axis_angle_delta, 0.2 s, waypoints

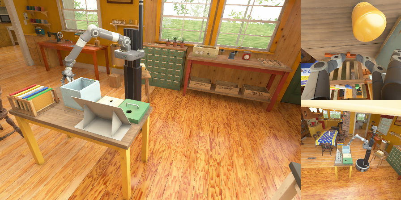R 743 -249 101, 46 9 -88, -10 99 5, 29, tips 0 -27 176, 30 122 159, 0 25 178, -30 125 157. Base. Camera 1599 1306 844, -75 -44 -49, -53 85 4

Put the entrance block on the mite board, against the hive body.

position: 0.0 0.0 0.0; gripper: 2.9; thumb: 0.0 0.0 0.0; index: 0.0 0.3 -0.3; middle: 0.0 0.0 0.0; ring: 0.0 0.1 0.0
base: 0.2 0.0 0.0
